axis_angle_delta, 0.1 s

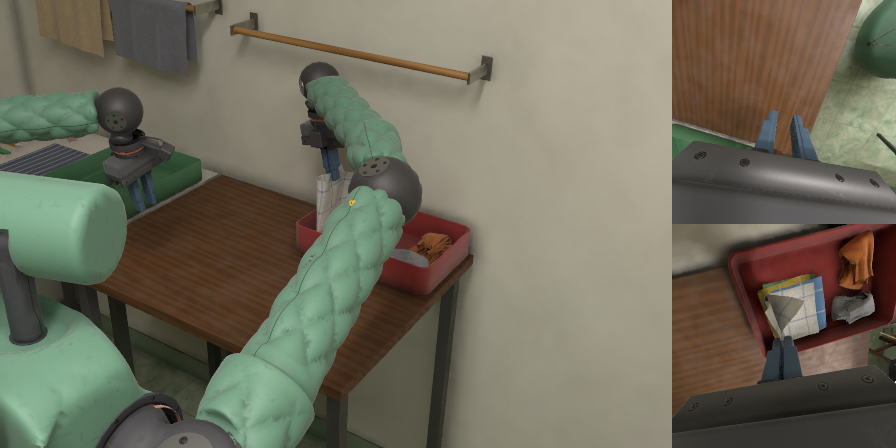R 937 156 172, 0 -18 -98, 0 -98 18, 2. L 588 380 182, 17 0 -98, -98 0 -17, 20. Camera -357 -710 903, 73 48 -48, 56 -83 2

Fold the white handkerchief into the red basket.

right position: 0.1 1.0 -1.0; rotation: -0.99 0.14 0.01 0.6; gripper: 0.3
left position: 0.0 0.0 0.0
